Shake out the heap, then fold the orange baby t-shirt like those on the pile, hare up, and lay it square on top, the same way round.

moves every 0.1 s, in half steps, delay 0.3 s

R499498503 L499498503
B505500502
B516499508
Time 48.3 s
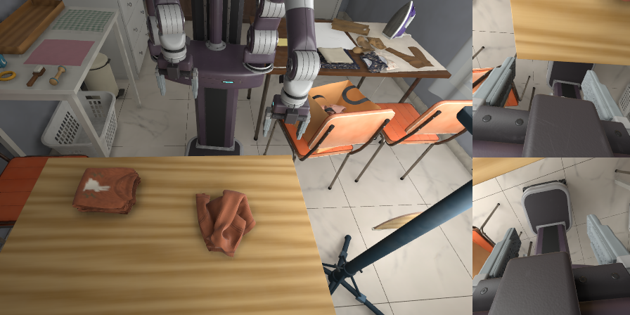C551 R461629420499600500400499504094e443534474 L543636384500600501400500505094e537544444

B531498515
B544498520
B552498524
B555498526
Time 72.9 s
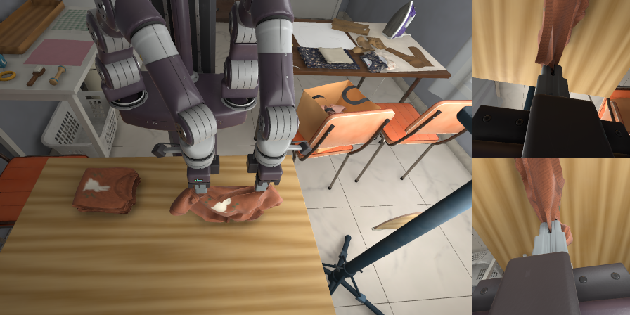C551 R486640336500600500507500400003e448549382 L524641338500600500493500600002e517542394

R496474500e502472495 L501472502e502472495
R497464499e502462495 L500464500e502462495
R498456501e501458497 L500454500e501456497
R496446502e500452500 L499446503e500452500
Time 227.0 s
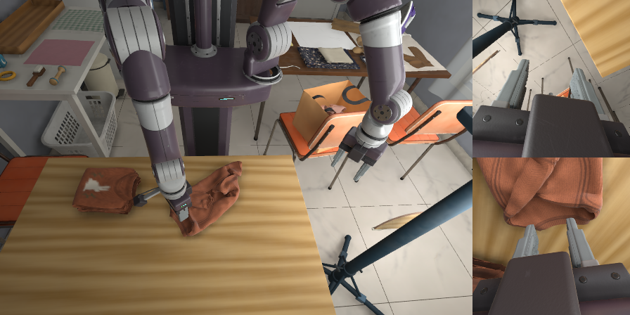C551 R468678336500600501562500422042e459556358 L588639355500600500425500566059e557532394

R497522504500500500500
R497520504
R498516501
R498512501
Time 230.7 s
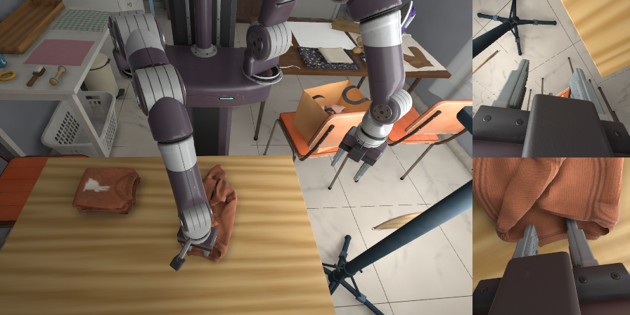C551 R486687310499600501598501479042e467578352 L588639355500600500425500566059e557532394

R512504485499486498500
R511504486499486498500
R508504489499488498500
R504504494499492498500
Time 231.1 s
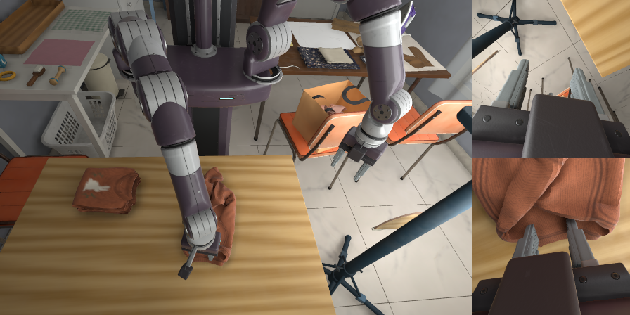C551 R489687307499600501599501488042e468581351 L588639355500600500425500566059e557532394

hold
hold
hold
R499492503499502498500 L483502493500516500500
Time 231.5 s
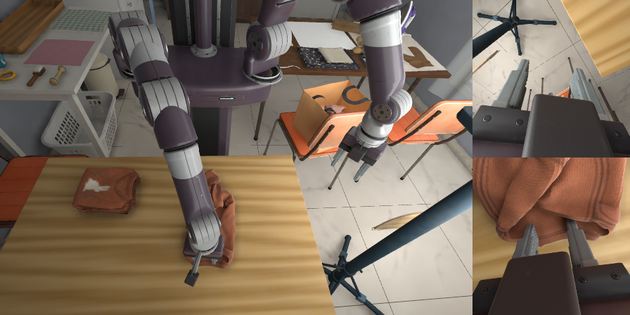C551 R490686305499600500600501495042e468583351 L588639355500600500425500566059e557532394

R499478503499506498500 L468506485500532500500
R497466504499508498500 L459508481500538500500
R496458505500508500500 L454506481500538500500
R496458506500508500500 L449508479500538500500
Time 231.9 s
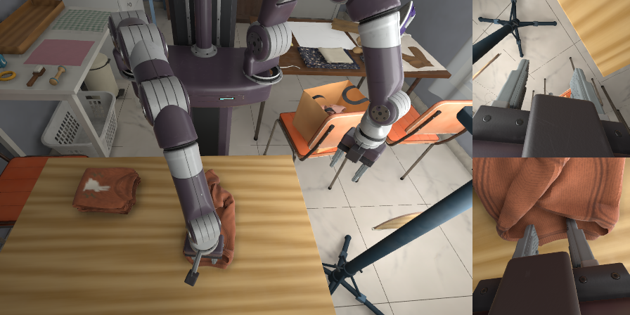C551 R490684305499600500600501492042e468581351 L584641353500600500436500576059e556533393

R496464509502510499500 L447510475498538501497
R494468510502520499500 L444512474498538501500
R490472512500530500503 L442512474500538500500
R484472517500534500500 L438512471500538500500
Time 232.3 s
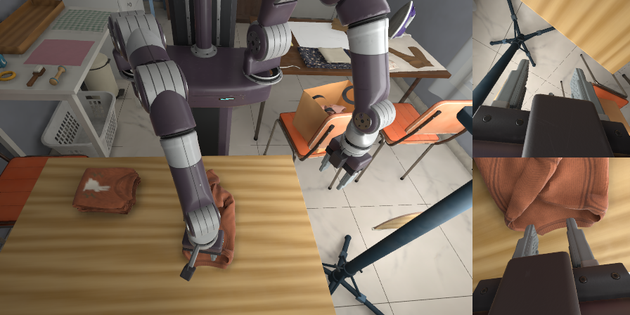C551 R490677306500600500599500486042e468573352 L574643348500600500457500590058e551533389

R479474524500534500500 L437512469498538501500
R474474529500536500500 L434514468498538501500
R471476531503536501500 L435514470498538501500
R467476532503534501500 L434514468498538501500
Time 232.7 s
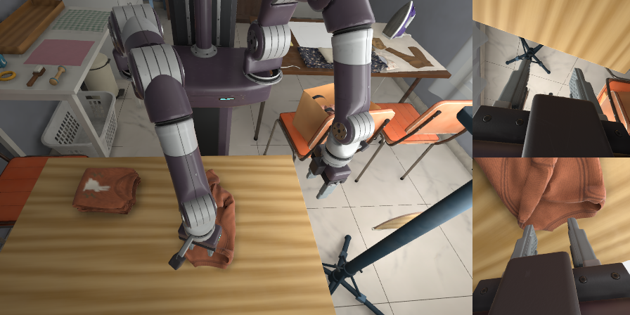C551 R487671309500600500593500463045e466564354 L562646342500600500484500599056e546535385

R464476536500534500503 L434512468498538501497
R464476539500536500500 L434512466500538500500
R464478539500534500500 L436514467500538500500
R462480540503534501500 L436514467498538501500
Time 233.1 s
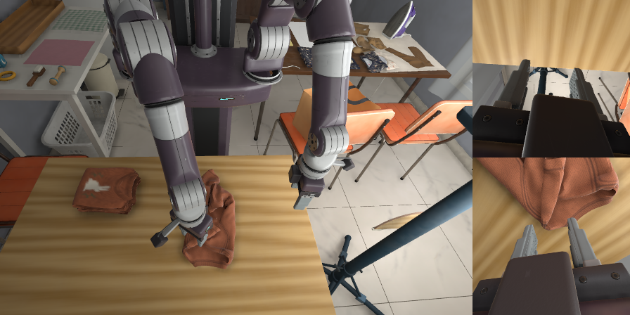C551 R480666317500600499578499438048e463555357 L546649334500600500516500599053e539538379

R462482540503536501500 L437512469498538501500
R464482536501536502500 L438512471498538501500
R466484535500534500500 L441512472498538501500
R471484531500534500500 L445512472498538501500
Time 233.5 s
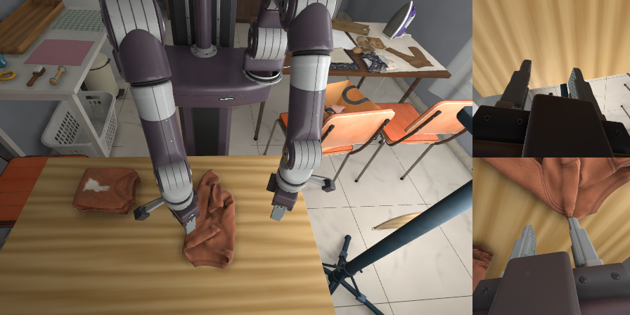C551 R472662325500600500559500419048e459547360 L533653327501600500543499590053e532542374

R474486529503536501503 L448510473498538501497
R480488522503536501500 L452508475498538501500
R484490517500532500500 L455508478498538501500
R490494512500520500500 L461508480498538501500
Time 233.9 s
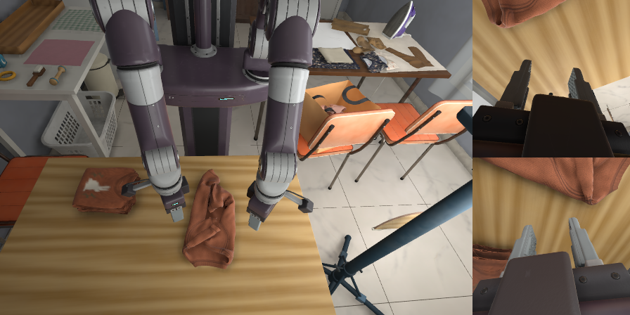C551 R467659331500600500539500408051e455542363 L523655322500600500564500577051e526547370

L464506482500538500500
R499500503 L470506486500538500500
L476504488498536501500
L486502494498524501500
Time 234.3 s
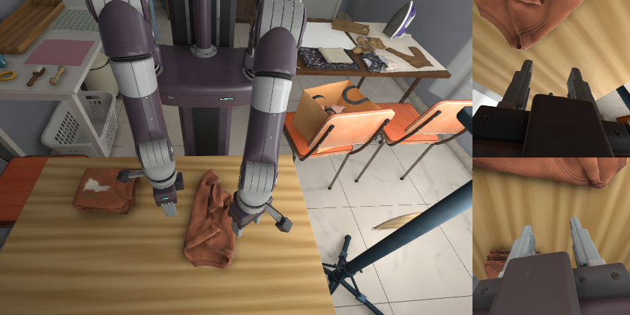C551 R464658333500600500524500403051e454540364 L514657318500600500583500556050e521550367

hold
hold
hold
hold
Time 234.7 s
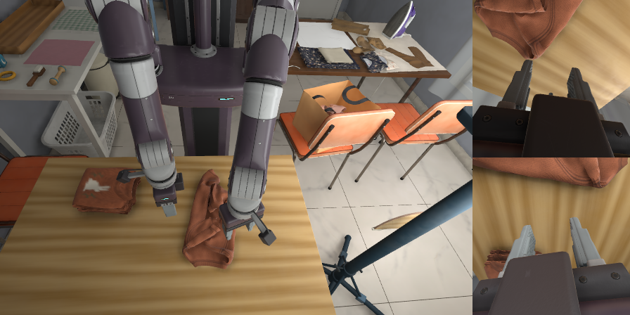C551 R464658333500600500525500403051e454540364 L510658316500600499592500540050e519552366

hold
L501498502
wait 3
B496500500
B485501500
B469503500
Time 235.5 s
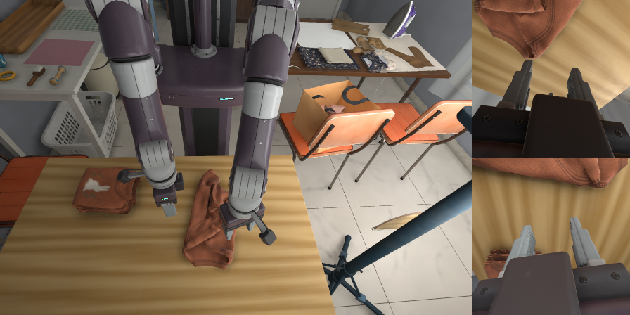C551 R464658333500600500525500403051e454540364 L511658316500600499592500540050e519552366

B456504500
R501492511498500501500 B448504500
B446504500
B449505500
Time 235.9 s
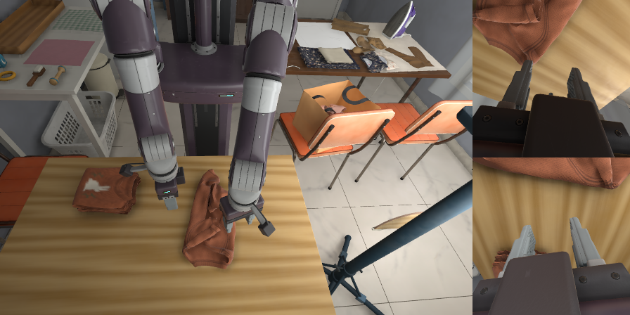C551 R464659344500600501525501403051e454539376 L511658327500600500592500540050e519551378

R500502496 B459504500
B473502500
hold
hold
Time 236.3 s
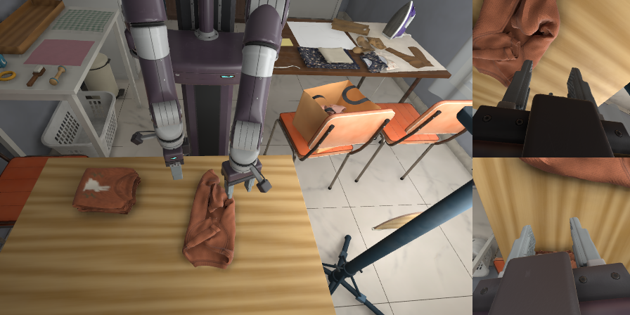C551 R465658367500600500525500403051e454540397 L511658349500600499592500540050e519552398

hold
hold
hold
hold
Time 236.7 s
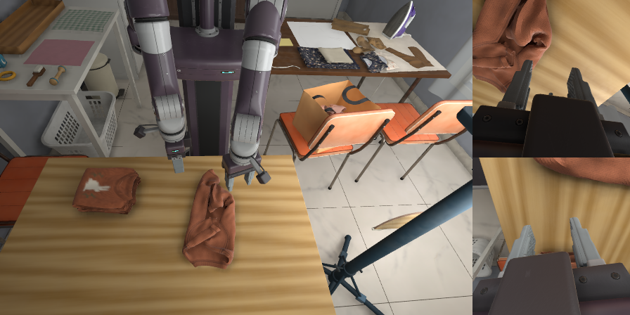C551 R465659368500600501525501403051e454540399 L511659350500600500592500540050e519552401

hold
hold
hold
hold
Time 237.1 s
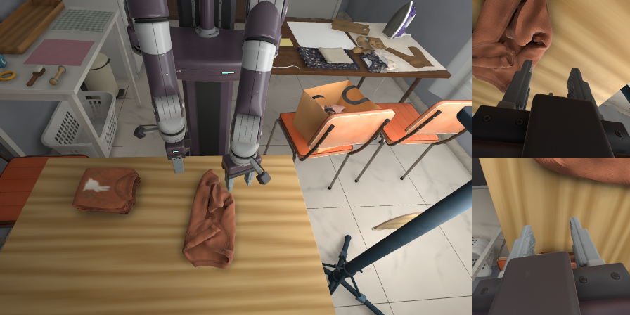C551 R465658369500600500525500403051e454540400 L511658351500600499592500540050e519552401

L494502501500486500500
L488506499500470500497
L485508497500464500500
L484510495500464500500
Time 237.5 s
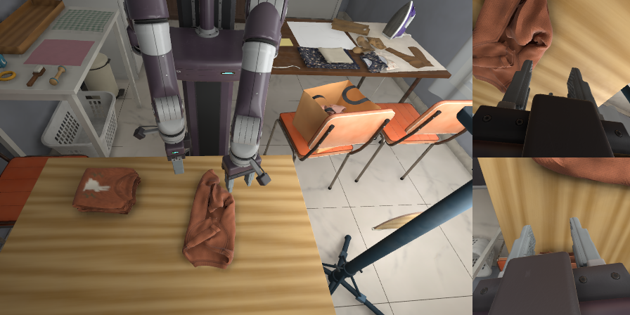C551 R465658368500600500525500403051e454540399 L511658351500600499590500544050e519552401

L482510496500464500500
L479510495498466501500
L479512495498466501500
L479512495500464500500
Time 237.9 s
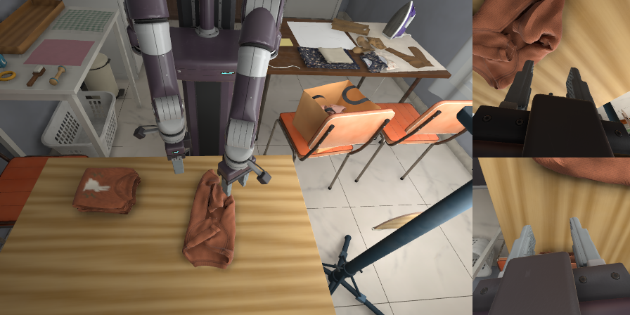C551 R465658368500600500525500403051e454540399 L507661350500600500575500566047e517555400

L479512495500464500500
L478512493498466501500
L478514493499466503500
L479516495501464502497
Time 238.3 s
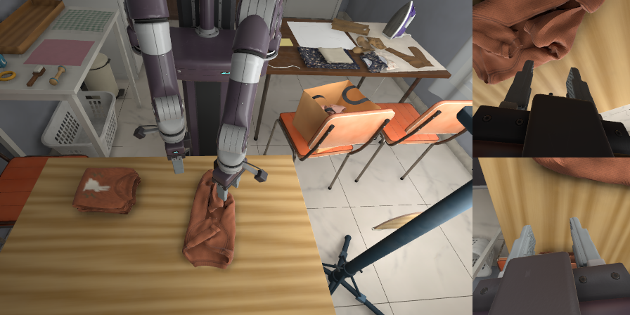C551 R465658368500600500525500403051e454540399 L503664348501600500555500583047e514559398

L481514494500464500500
L483516497500466500500
L486516498498466501500
L487516497498464501500
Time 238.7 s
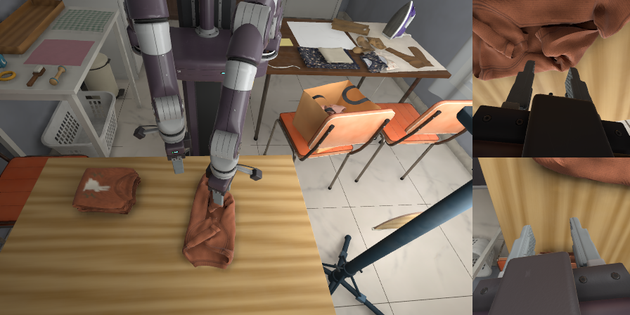C551 R465658368500600500525500403051e454540399 L498667346500600500531500595044e512563397

L490516498500464500500
L493518499500468500500
L496522502498480501500
L498524501498492501500
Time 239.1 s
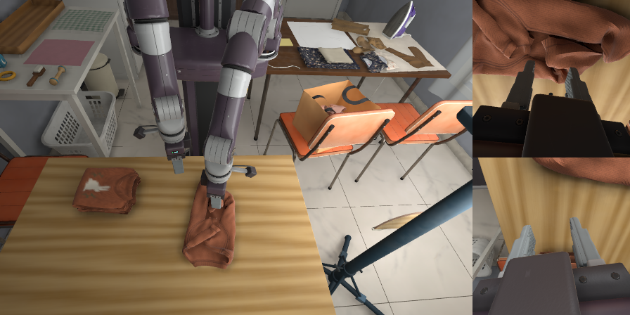C551 R465658368500600500525500403051e454540399 L495671346500600500506500600044e510567396

L498528501500496500500
L499532503
L498530501498498501500
L498528501498498501500
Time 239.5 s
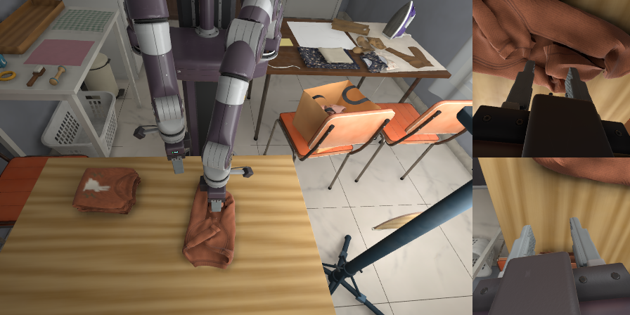C551 R465658368500600500525500403051e454540399 L495678346500600500495500600044e509572394

L499524503500498500500
L501518502500498500500
L501510502
hold
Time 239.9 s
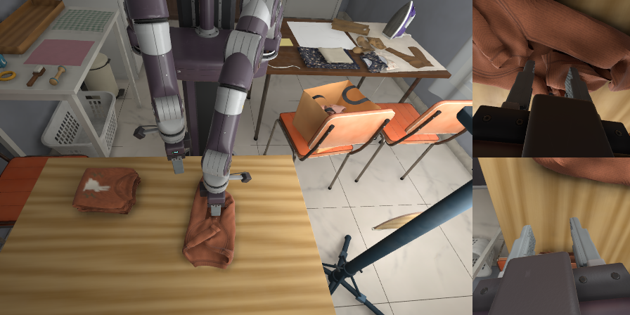C551 R465658368500600500525500403051e454540399 L494684345500600500494500600044e509577394

L499498503498500501497
hold
L501498502500500500500
L501498502500500500496
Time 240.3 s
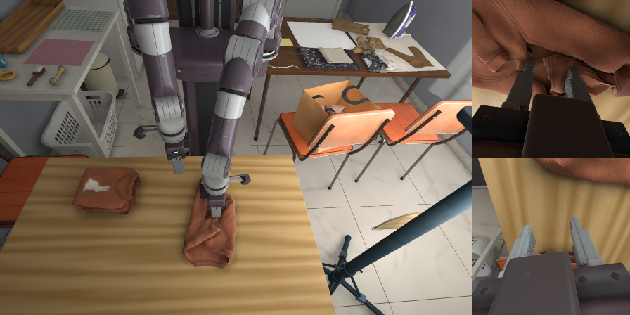C551 R465658368500600500525500403051e454540399 L494685346500600500493500600044e509578394

hold
L501498502500500500503
hold
hold
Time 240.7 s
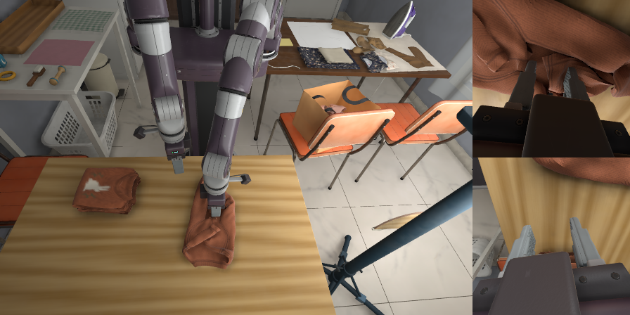C551 R465658368500600500525500403051e454540399 L495685345500600500493500600040e509578394

L500498504500500500492
L499500507500500500490
L499500507500500500490
L499500507500500500486
L499500507
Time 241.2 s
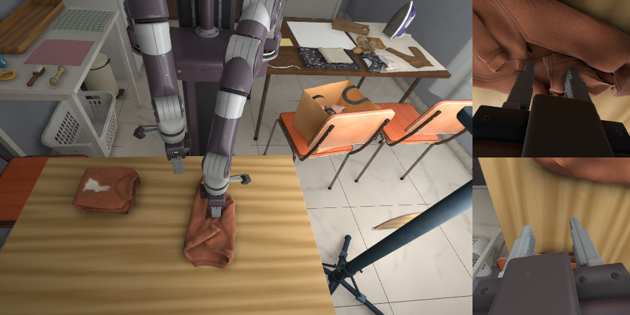C551 R465658368500600500525500403051e454540399 L495685346500600500493500600033e509578394

L500500509500500500490
L499498507500500500490
L501498506500500500497
L501498506
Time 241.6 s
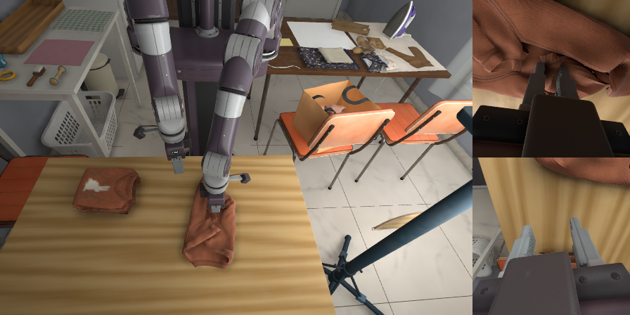C551 R465658368500600500525500403051e454540399 L494685347500600500493500600009e509578394

L501498506500500500504
hold
hold
L499498503500500500495
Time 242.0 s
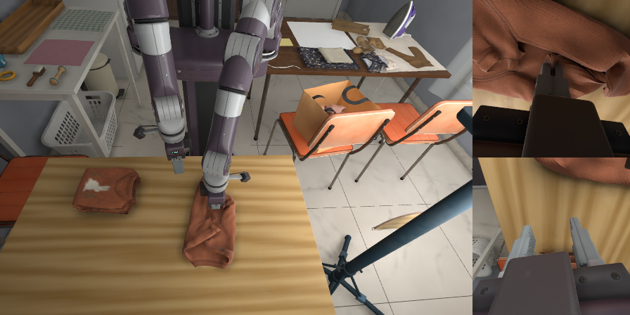C551 R465658368500600500525500403051e454540399 L494685348500600500493500600004e509577394

hold
hold
L502500504
hold
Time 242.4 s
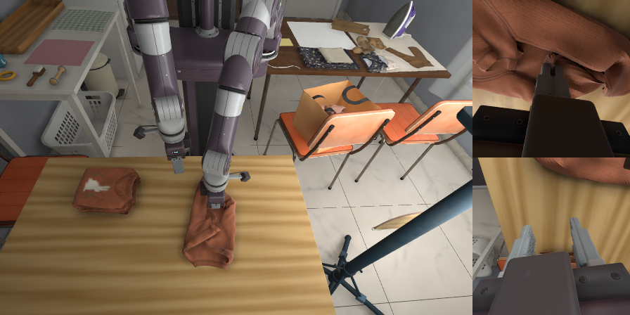C551 R465658368500600500525500403051e454540399 L494685348500600500493500600003e509577394

L501498502
hold
L501496502
L502482504498506501500
L504468507500512500500
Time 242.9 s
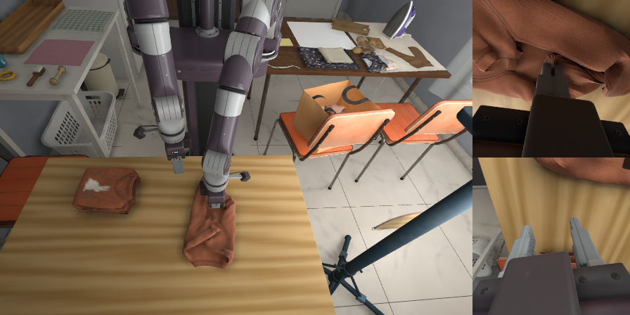C551 R465658368500600500525500403051e454540399 L494685348500600500493500600003e509577394

L505462509500516500500
L506464512500518500500
L509466513500520500500
L509468513502522499500
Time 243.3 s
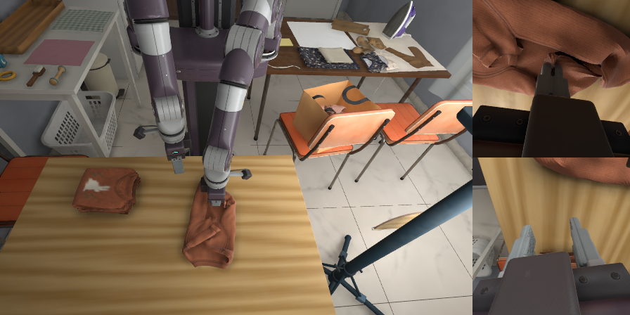C551 R465658368500600500525500403051e454540399 L495679350500600500502500600003e509572395

L513468516502526499500
L515470521499528498500
L518470527500532500500
L520472530500534500500
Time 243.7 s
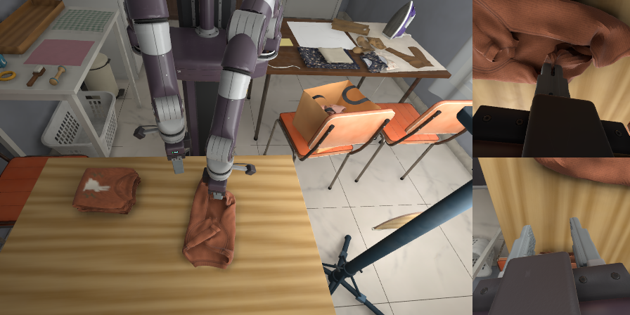C551 R465658368500600500525500403051e454540399 L497673352500600500517500599003e511564397

L523476531502534499500
L523484531502534499500
L522492534502534499500
L522498534500534500500
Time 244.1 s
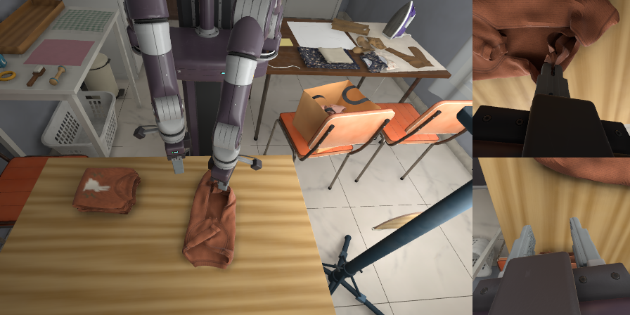C551 R465658368500600500525500403051e454540399 L501668358500600500540501592003e513556401

L523500536499534498500
L522500534499532498500
L520502535500532500500
L518502531500532500500
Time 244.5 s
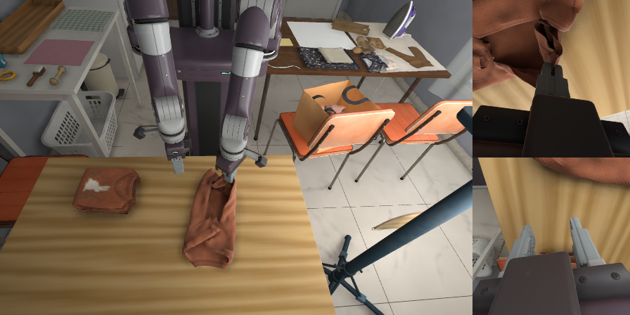C551 R465658368500600500525500403051e454540399 L506667364500600500562500579003e516552404

L518506527502532499500
L516508523502530499500
L516516523500530500500
L514520520500530500500
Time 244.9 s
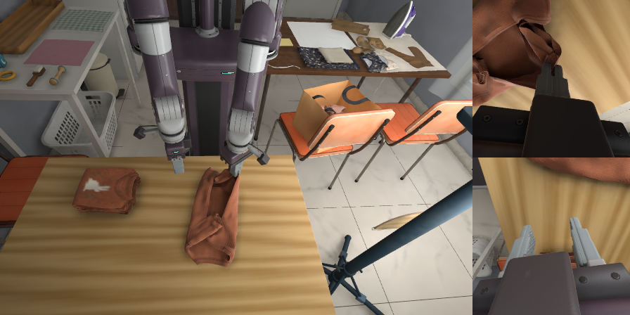C551 R465658368500600500525500403051e454540399 L510668371500600500579500562003e518551406

L514522518499530498500
L511524517499526498500
L505516511500516500500
hold
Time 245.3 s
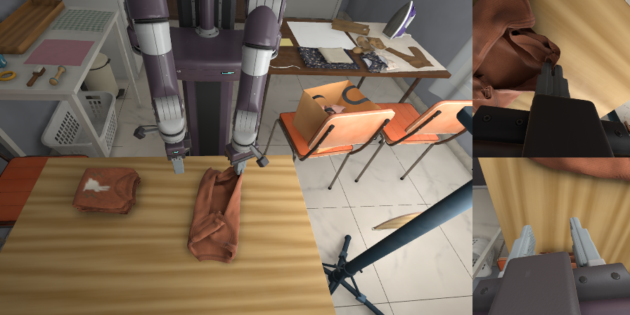C551 R465658368500600500525500403051e454540399 L514672375500600500590500543003e519552406

L501498502
hold
hold
R503502505497498499500 L499498503492500502500
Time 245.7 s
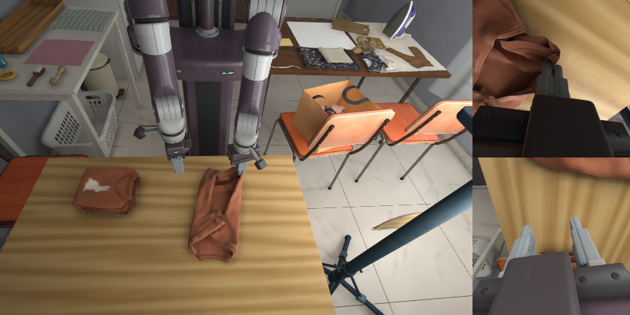C551 R465658368500600500525500403051e454540399 L515675376500600500593500536003e520554405

R509506509496496497497 L499498503483500502500
R514510515496496497500e504502500 L501500502477498503500e504496525
R518514518495494498500e513508500 L499500503475498504500
R521516519495494498500e515510503 L500500504474498506500
R521518519494494496500 L500500504474498506500
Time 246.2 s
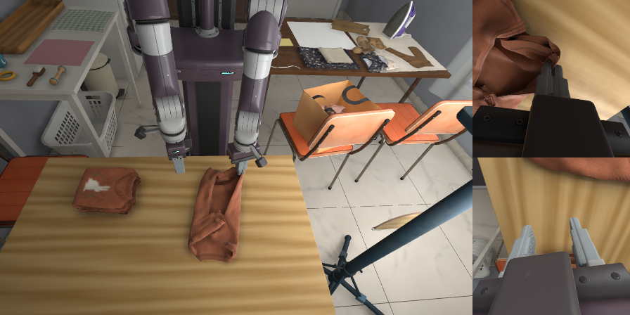C551 R466660370501600498527498404048e455540400 L515675376499599490593505537003e520553408

R522518520495494496500 L503500505475498504500
R523518522496494497497 L500500504475498504500
R523520524495496498500 L499500503475498504500
R525520523494496496500 L500500500474498506500
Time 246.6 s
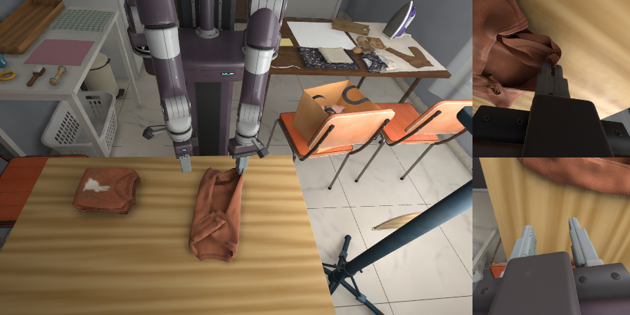C551 R471664374503600495531494405048e459542401 L515675376495596472592515536003e521553413

R525520523494494496500 L503500501481496512500
R523520522494494496500 L501500502493496522500
R523520522496494497500 L499502503500496527500
R524520521496494497500 L502502504504496529500
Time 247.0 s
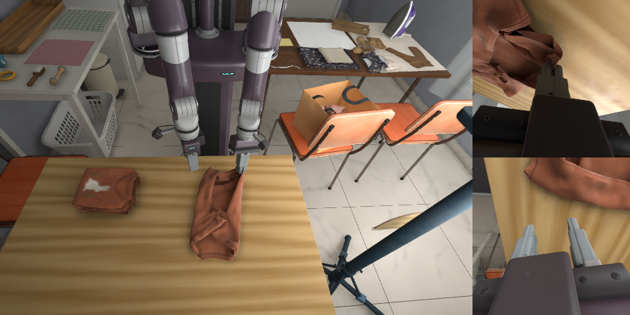C551 R476669378505599491534490407045e464546402 L515675376491589456590526535003e523556415

R523518520494494496497 L502502504505496531500
R522516520494496496500 L502502504505496531500
R521514519495496496500 L502500504504496529500
R517512516495494496500 L500498504504496529500
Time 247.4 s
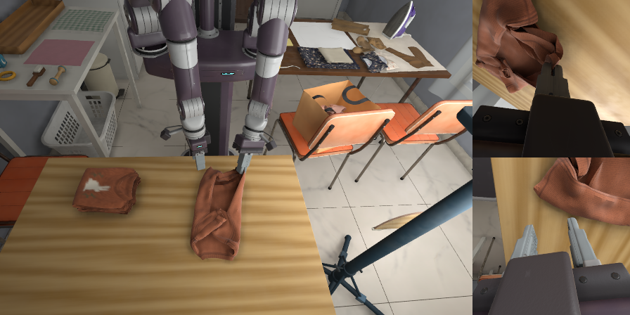C551 R481674382508599487538486409042e468550404 L515676376474587457581543539003e531557411

R514510513495494496500 L499498503502498521500
R511508512495494498500 L499498503501500511500
R507506510496496497500
Re457522562 L498498501
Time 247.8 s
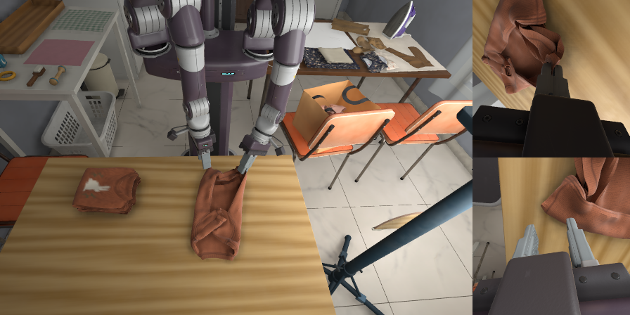C551 R485677385511598484541481411042e471552406 L516676377458581459570557542003e539560408

Le493504522
Re475510531
Re496502505
Re502500499 L500500500500498500500
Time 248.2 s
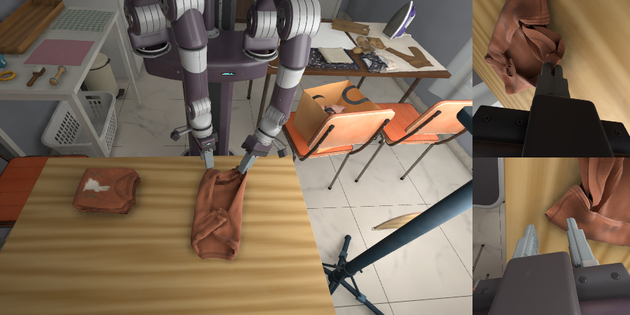C551 R486678386512598483542479412042e467555413 L516676377457581459569558542003e540561409

Re500500500
Re500500500
Re501498502
Re500500500
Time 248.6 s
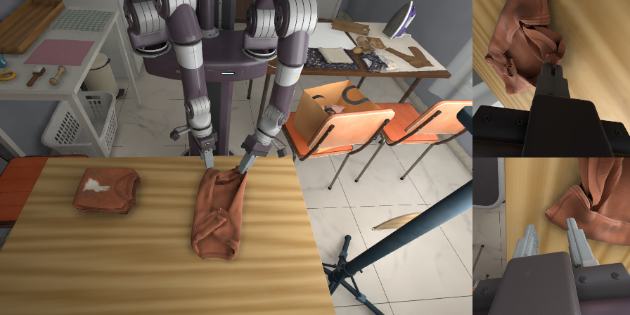C551 R486678386512598483543479412042e467556413 L516676377458581459569558543003e539561410

Re500502500 L499498503
Re500502500 L497498504
Re500500500
Re500500500
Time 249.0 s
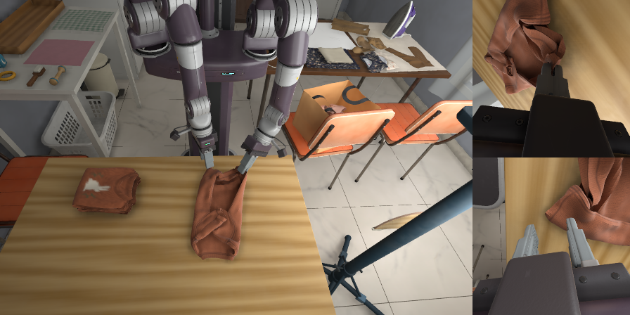C551 R486678386512598483542480412042e467556414 L515676377458581459569558543003e539561410

Re500500500
Re500500500
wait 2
R500506500
R502516499
R503522496
R503524496497500499500
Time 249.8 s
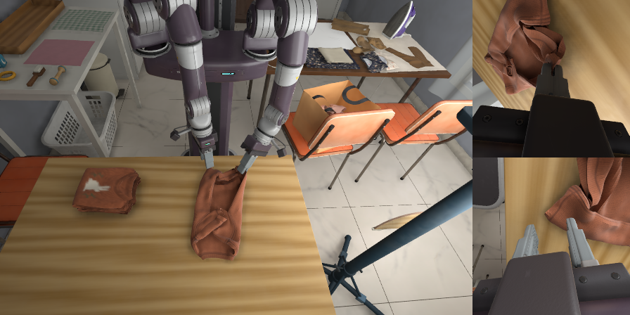C551 R486678386512598483542479412042e467556413 L515676377458581459569558543003e539561410

R502524499
R504522498
R504520498499500498500
R504514498
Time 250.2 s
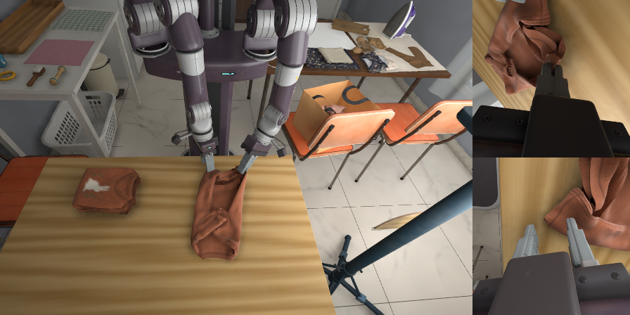C551 R487683385512598482542479412042e468561412 L515676377458581459569558543003e539561410

R500508500
Re481520525
Re481518525
Re484518522
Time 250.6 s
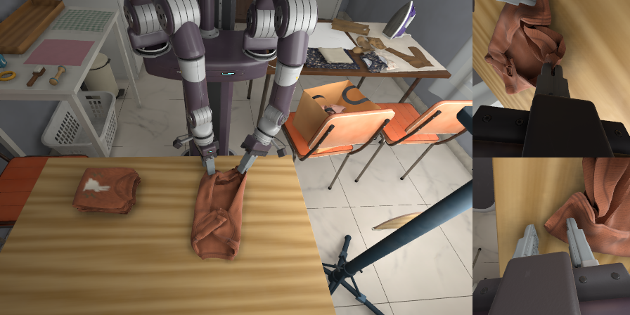C551 R488686385513598482542479412042e469564411 L515676377458581459569558543003e539561410

Re486516521
Re486516521
R500508500497500499493e488516517
R502508499500500500500e497512504
R504508494501500502491e504508494
